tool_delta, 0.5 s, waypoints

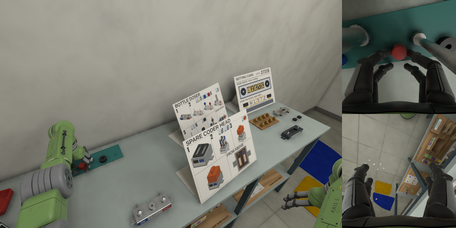R 491 631 247, 0 100 0, -78 0 63, 126, tips 18 -74 147, 18 74 147, -18 74 147, -18 -74 147. L -460 712 505, 0 100 0, 94 0 33, 29, tips 18 23 147, 18 -23 147, -18 -21 147, -18 20 147. Base. Head 4 36. Camera 1600, 0 59 81, 100 0 0

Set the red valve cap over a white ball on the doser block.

R500500500i500500500m500500500r500500500 L500500500500500500482t500488496i500519493m500516494r500484494 B500500500
